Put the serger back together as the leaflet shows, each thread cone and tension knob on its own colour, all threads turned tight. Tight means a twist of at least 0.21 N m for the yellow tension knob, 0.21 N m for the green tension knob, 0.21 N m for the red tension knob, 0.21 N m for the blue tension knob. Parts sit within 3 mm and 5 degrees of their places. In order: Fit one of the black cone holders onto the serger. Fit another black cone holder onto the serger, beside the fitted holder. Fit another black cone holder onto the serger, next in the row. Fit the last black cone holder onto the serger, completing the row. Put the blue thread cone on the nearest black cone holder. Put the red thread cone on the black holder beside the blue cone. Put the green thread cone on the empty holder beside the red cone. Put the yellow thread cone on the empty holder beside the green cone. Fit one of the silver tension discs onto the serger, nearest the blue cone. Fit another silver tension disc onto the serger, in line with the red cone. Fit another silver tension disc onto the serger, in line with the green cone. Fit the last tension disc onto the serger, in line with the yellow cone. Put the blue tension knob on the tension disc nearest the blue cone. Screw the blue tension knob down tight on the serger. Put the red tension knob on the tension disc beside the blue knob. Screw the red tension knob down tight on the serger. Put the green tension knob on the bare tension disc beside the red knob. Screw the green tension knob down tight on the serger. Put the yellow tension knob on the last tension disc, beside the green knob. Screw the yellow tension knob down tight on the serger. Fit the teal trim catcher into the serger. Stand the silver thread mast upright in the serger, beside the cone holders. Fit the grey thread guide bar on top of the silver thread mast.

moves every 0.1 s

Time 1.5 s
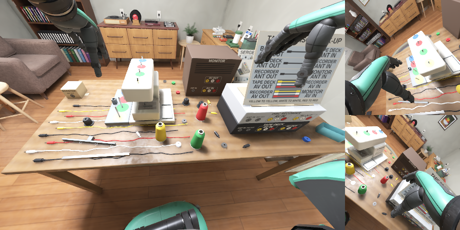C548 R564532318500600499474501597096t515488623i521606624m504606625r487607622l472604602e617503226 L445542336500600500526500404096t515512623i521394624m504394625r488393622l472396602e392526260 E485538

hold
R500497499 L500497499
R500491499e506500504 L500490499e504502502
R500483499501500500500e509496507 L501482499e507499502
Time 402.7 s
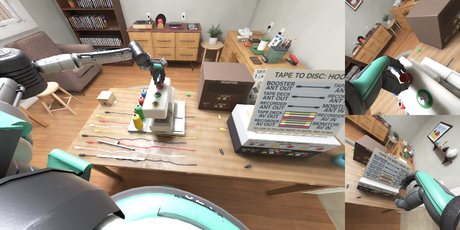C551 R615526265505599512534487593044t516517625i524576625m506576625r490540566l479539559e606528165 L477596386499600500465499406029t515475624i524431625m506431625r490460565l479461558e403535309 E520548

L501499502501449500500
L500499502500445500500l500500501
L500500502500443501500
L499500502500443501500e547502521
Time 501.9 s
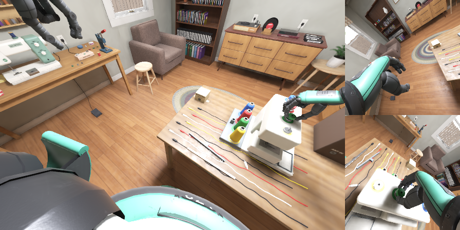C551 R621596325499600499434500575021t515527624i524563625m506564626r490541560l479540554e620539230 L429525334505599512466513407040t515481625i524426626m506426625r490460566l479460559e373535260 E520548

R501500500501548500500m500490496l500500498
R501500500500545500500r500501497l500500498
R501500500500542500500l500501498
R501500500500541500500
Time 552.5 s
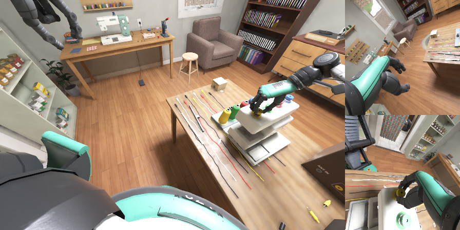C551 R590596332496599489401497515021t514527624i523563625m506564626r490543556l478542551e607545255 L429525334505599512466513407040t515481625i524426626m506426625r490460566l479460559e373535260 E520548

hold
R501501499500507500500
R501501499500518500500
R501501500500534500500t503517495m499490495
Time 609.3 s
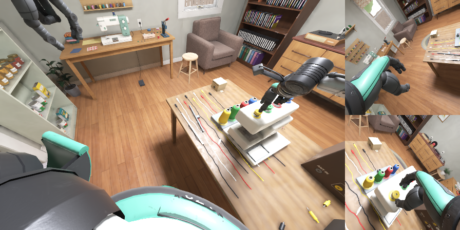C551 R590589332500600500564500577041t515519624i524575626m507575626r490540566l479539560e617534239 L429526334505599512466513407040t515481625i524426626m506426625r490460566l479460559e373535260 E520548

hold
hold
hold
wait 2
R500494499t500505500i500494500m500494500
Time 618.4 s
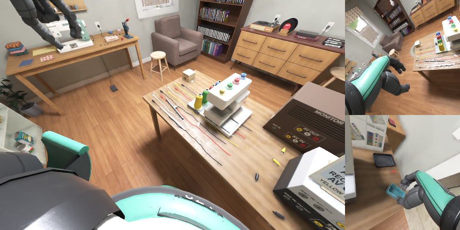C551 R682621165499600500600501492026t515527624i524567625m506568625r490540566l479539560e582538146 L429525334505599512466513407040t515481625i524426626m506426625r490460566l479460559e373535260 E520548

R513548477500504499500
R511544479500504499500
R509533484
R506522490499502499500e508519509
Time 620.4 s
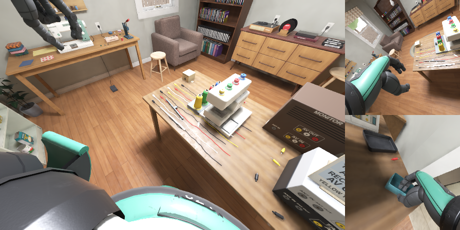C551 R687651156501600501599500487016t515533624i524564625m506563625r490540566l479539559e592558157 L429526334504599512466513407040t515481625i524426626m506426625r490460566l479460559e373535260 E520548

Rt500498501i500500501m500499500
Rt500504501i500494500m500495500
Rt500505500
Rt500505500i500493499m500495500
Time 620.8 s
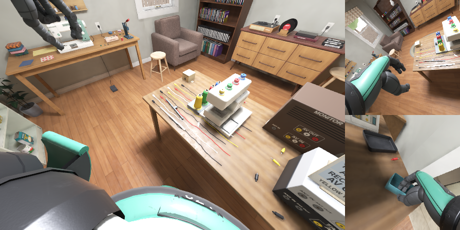C551 R687651156501600501599500487010t515534625i524559626m506559625r490540566l478539560e592558157 L429525334505599512466513407040t515481625i524426626m506426625r490460566l479460559e373535260 E520548

Rt500505500i500494500m500495500
Rt500505500i500495500m500495500
Rt500505500i500495500m500495500
Rt500505500m500495500
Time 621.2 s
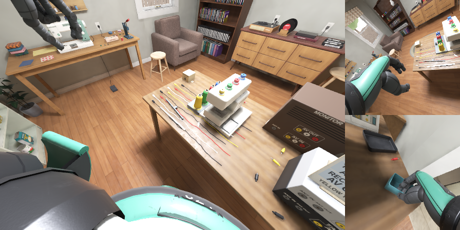C551 R687651156501600501599500487001t515538625i524554626m506554626r490540566l478539560e592558157 L429525334505599512466513407040t515481625i524426626m506426625r490460566l479460559e373535260 E520548

Rt501508497i498495498m500497498r500500499l500500499
Rt502517493i497492496m499494496r500500497l501500497
Rt503523489i497489495m499491494
Rr500500497l501501497
Ri498488496m499490495r500500497l501500498
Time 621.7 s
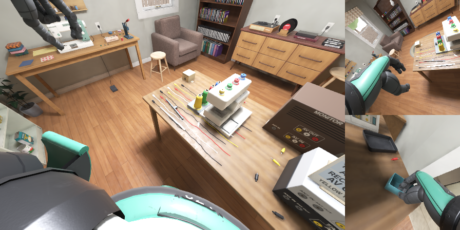C551 R687651156501600501599500487000t515541624i524553625m506554625r490540563l479540557e592558157 L429525334504599512466513407040t515481625i524426626m506426625r490460566l479460559e373535260 E520548

Ri497488495l500500498
Rr500500497l500500498
R500499500
R500495500t503522491r500501497l500501498
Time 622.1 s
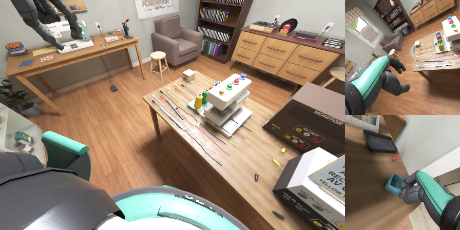C551 R687651156501600501599500487000t515540624i524552625m505553625r490540560l479540554e592558157 L429525334505599512466513407040t515481625i524426626m506426625r490460566l479460559e373535260 E520548

R500488500
R500476500
R499464500r499501498l500501498
R499453500
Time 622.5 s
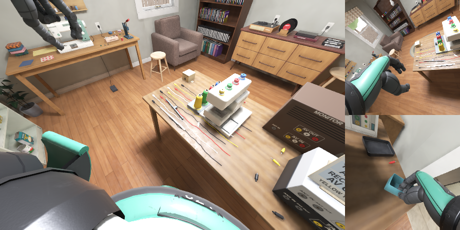C551 R687642157501600501599499487000t515540624i524552625m505553625r490541557l478541552e589552153 L429525334504599512466513407040t515481625i524426626m506426625r490460566l479460559e373535260 E520548

R499446500
R500443500r500502499
R500442500501500500500e486476489
R500442500e488479491
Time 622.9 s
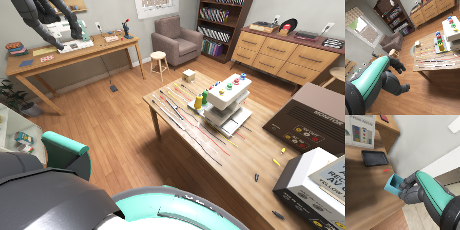C551 R687618157501600501599499487000t515540624i524552625m505553625r490543556l478542551e584540147 L429526334504599512466513407040t515481625i524426626m506426625r490460566l479460559e373535260 E520548

R499442500e490479493
R499443500e492480495
R500441500e493481496
R500442500
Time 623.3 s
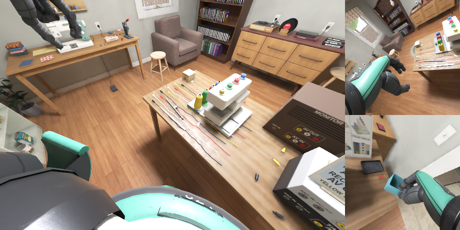C551 R687593157501600501599499487000t515540624i524552625m505553625r490543556l478542551e580531145 L429525334505599512466513407040t515481625i524426626m506426625r490460566l479460559e373535260 E520548

R500443499
R500443499
R500443500
R499443501
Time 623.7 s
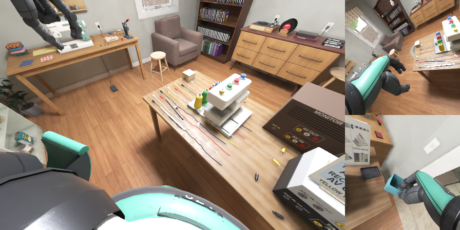C551 R687569157501600501599499487000t515540624i524552625m505553625r490543556l478542551e578523145 L429525334504599512466513407040t515481625i524426626m506426625r490460566l479460559e373535260 E520548

R498446503500499500500
R494455511500496500500
R490466521500492500500
R483480534500488500500e496511496
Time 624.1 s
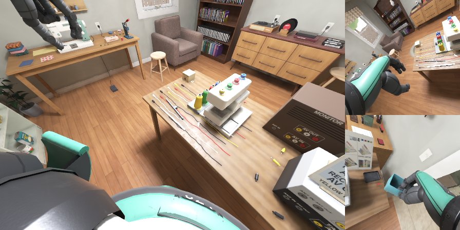C551 R685550161501600501600499493000t515540624i524552625m505553625r490543556l478542551e578518146 L429525334504599512466513407040t515481625i524426626m506426625r490460566l479460559e373535260 E520548

R478491543500485501500e500529495
R476497549500483501500e504539497
R475500551500482500500e506538500
R475500552500481500500e504527501
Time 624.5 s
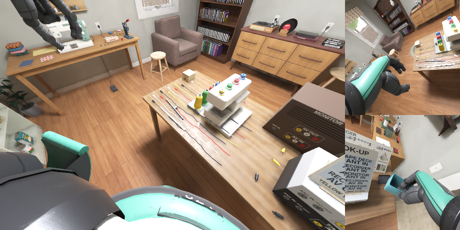C551 R675548181501600501599499517000t515540624i524552625m505553625r490543556l478542551e578531144 L429525334504599512466513407040t515481625i524426626m506426625r490460566l479460559e373535260 E520548

R474500552500481500500e506514503
R474499553501481501500
R474500553501481501500
R474500552500481500500
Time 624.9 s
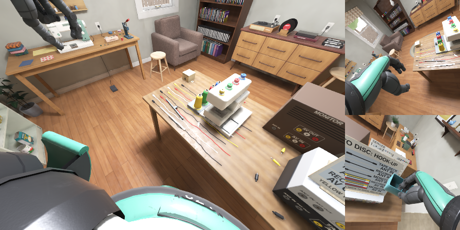C551 R665547200501600501592499540000t515540624i524552625m505553625r490543556l478542551e581535145 L429525334504599512466513407040t515481625i524426626m506426625r490460566l479460559e373535260 E520548

R474500552500482500500
R474500552501482500500
R474500553501481500500
R474500552500481500500e521500513
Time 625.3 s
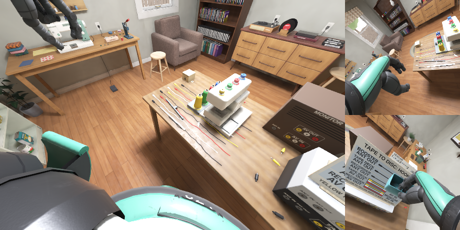C551 R654548222501600501578499563000t515540624i524552625m505553625r490543556l478542551e586535148 L429525334504599512466513407040t515481625i524426626m506426625r490460566l479460559e373535260 E520548

R475500552500482501500e523499514
R475500551500482501500e523492516
R474499552501482500500e524491519
R474500551501482500500
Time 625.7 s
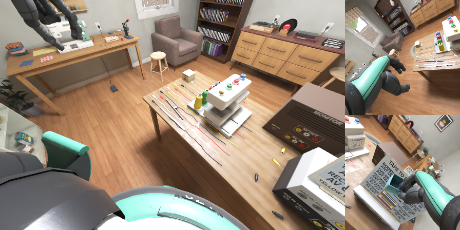C551 R641548246500600500556500583000t515540624i524552625m505553625r490543556l478542551e596533155 L429526334504599512466513407040t515481625i524426626m506426625r490460566l479460559e373535260 E520548

R474499552501481500500
R474500552500481500500
R474500552500482500500
R474499551501482500500
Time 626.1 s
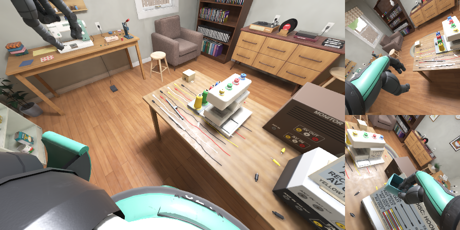C551 R630548268500600500531500595000t515540624i524552625m505553625r490543556l478542551e608531168 L429525334504599512466513407040t515481625i524426626m506426625r490460566l479460559e373535260 E520548

R474499551501482500500
R474499551501482500500
R474500551501482500500
R474500551501482500500
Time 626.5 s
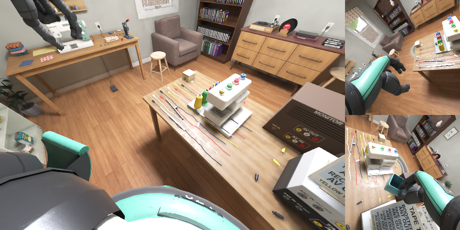C551 R619548290500600501505499600000t515540624i524552625m505553625r490543556l478542551e618530187 L429525334504599512466513407040t515481625i524426626m506426625r490460566l479460559e373535260 E520548

R474500551500482499500
R474500551500482499500
R474499552501482500500e505499555
R473499551501482500500e500497554
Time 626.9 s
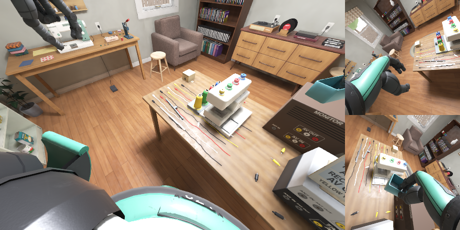C551 R608548312500600500478500598000t515540624i524552625m505553625r490543556l478542551e623530211 L429525334504599512466513407040t515481625i524426626m506426625r490460566l479460559e373535260 E520548

R474499551501482500500
R474500551501482500500
R474500551501482500500
R476504547501483499500
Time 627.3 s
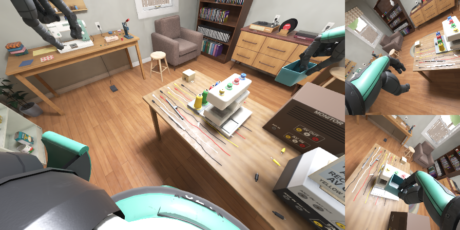C551 R599548331499600500456499590000t515540624i524552625m505553625r490543556l478542551e618529235 L429525334504599512466513407040t515481625i524426626m506426625r490460566l479460559e373535260 E520548

R479510542501485499500
R485522530501489500500
R491535519501494500500e492512515
R498547508501497500500e500515500
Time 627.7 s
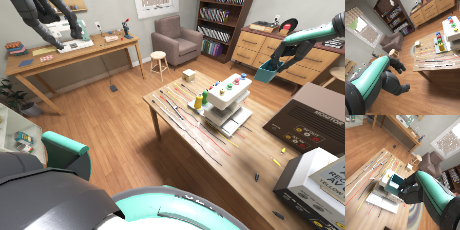C551 R590555346499600500439499579000t515540624i524552625m505553625r490543556l478542551e612531249 L429525334505599512466513407040t515481625i524426626m506426625r490460566l479460559e373535260 E520548

R501554502
R502558499
R501553500
R501533500t502522491i497488495
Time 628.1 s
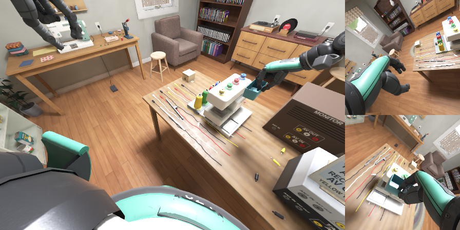C551 R590578348499600501438499578000t515540624i524552625m505553625r490543556l478542551e612540248 L429525334504599512466513407040t515481625i524426626m506426625r490460566l479460559e373535260 E520548

R500512500
hold
hold
hold
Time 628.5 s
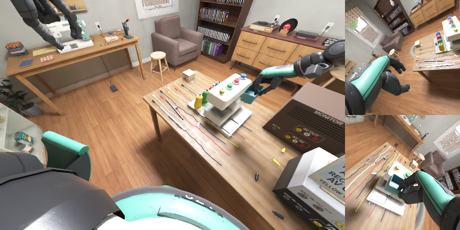C551 R590584348499600501438499578000t514540624i524552625m505553625r490543556l478542551e613542247 L429525334505599512466513407040t515481625i524426626m506426625r490460566l479460559e373535260 E520548

hold
R500523500
R500547500
R501559500e496520499
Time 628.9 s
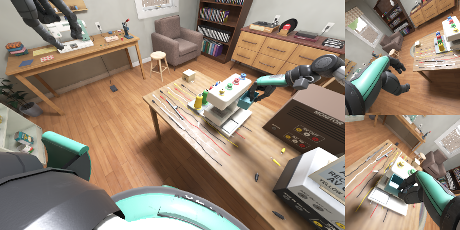C551 R590593348499600501438499578000t514540624i524552625m505553625r490543556l478542551e612546247 L429525334505599512466513407040t515481625i524426626m506426625r490460566l479460559e373535260 E520548

R501557500e495518501
R500554500
R500550500
R500538500
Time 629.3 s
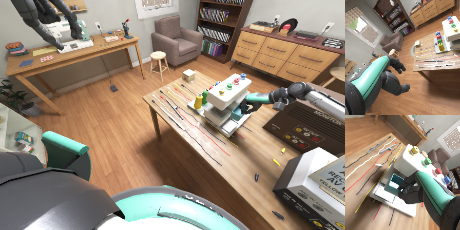C551 R590619348499600501438499578000t514540624i524552625m505553625r490543556l478542551e609554248 L429525334504599512466513407040t515481625i524426626m506426625r490460566l479460559e373535260 E520548

R500526499
R500512500
hold
hold
hold
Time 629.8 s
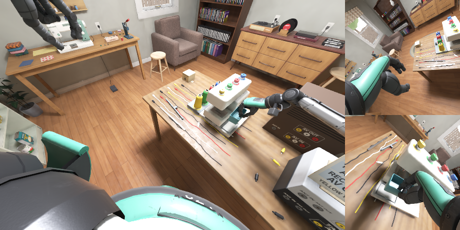C551 R590623348499600501438499578000t514540624i524552625m505553625r490543556l478542551e607557249 L429525334505599512466513407040t515481625i524426626m506426625r490460566l479460559e373535260 E520548

hold
R499505499501501501500
R499511498503503502500
R499520496503503503500
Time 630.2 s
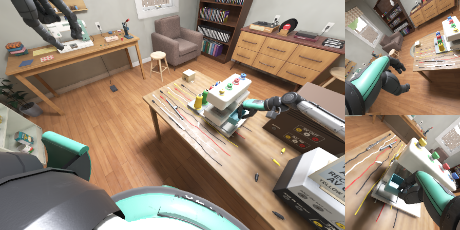C551 R590626347497600504440496580000t514540624i524552625m505553625r490543556l478542551e608558248 L429526334505599512466513407040t515481625i524426626m506426625r490460566l479460559e373535260 E520548

R499525497503503503500
R498529498503502502500
R499528499502501501500
R499522500
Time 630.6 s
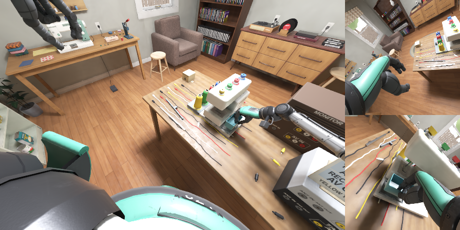C551 R589637347495600506442492581000t514540624i524552625m505553625r490543556l478542551e605565247 L429525334504599512466513407040t515481625i524426626m506426625r490460566l479460559e373535260 E520548

R500515500e495504504
R501507500
Rt503522490i496487494
R500500500
hold
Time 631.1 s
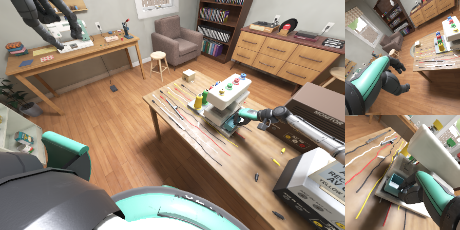C551 R589641347495600506442492581000t514540624i523552625m505553625r490543556l478542551e604566248 L429525334505599512466513407040t515481625i524426626m506426625r490460566l479460559e373535260 E520548

R500500500501500500500
R500500499505500502500
R500501498509500503500
R501503498508500503500
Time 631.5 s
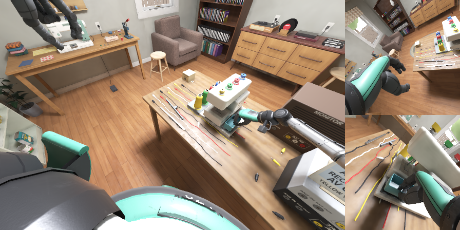C551 R589641346493599513442485580000t514540624i523552625m505553625r490543556l478542551e604568245 L429525334505599512466513407040t515481625i524426626m506426625r490460566l479460559e373535260 E520548

R501503498506500502500
R501503498
R500502498
R499501497
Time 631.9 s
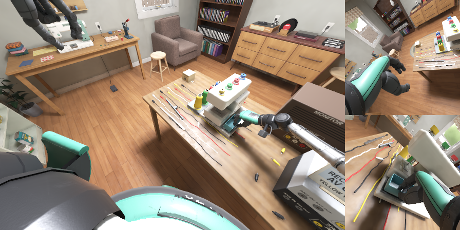C551 R590642346491598518443480579000t514540624i523552625m505553625r490543556l478542551e604570243 L429525334505599512466513407040t515481625i524426626m506426625r490460566l479460559e373535260 E520548

R499501496499500500500
R500501498497500499500
R499500501496500499500
R499501502495500499500
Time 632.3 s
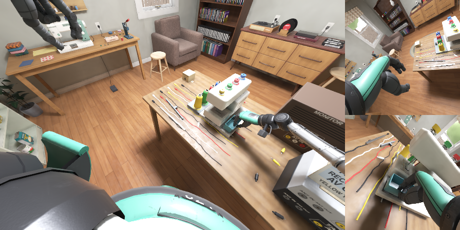C551 R589643345492599515443483580000t514540624i523552625m505553625r490543556l478542551e604569243 L429525334504599512466513407040t515481625i524426626m506426625r490460566l479460559e373535260 E520548

R499501503494500498500
R499501503495500498500
R500502503496500499500
R500503502
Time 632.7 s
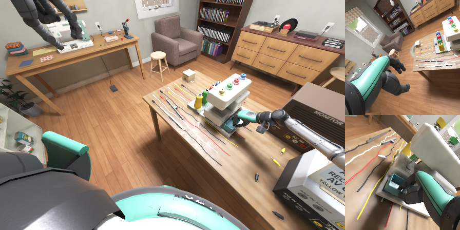C551 R589644346494599508442490581000t514540624i523552625m505553625r490543556l478542551e603568247 L429525334504599512466513407040t515481625i524426626m506426625r490460566l479460559e373535260 E520548

R500503501499500500500
R500502501
hold
hold
